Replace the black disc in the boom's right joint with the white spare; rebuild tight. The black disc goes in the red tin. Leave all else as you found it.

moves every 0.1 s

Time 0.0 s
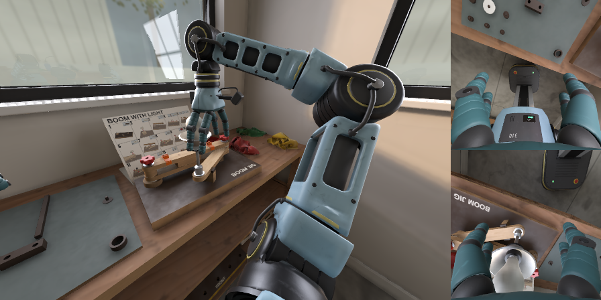C526 R491540349500600500454500411112t519434631i519566631m481566631r481434631e555511317 L416531277500600500546500589112t519566631i519434631m481434631r481566631e438513214

R501499498 L501500498
R501498498 L501498498
R500495498e499496501 L501495498e500497501
R500491499e499491501 L500491498e500492501
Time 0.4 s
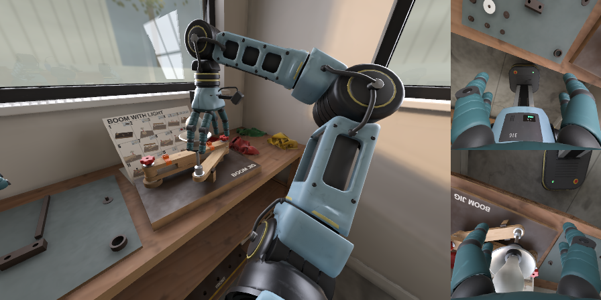C526 R491539349500600500454500411112t519434631i519566631m481566631r481434631e555511317 L416531277500600500546500589112t519566631i519434631m481434631r481566631e438513214

R500485499e500486501 L500486498e499485500
R501480498e500481500 L500481498e500481500
R501475498e500476500 L501476498e500477501
R501471498e499473500 L501472498e502476504
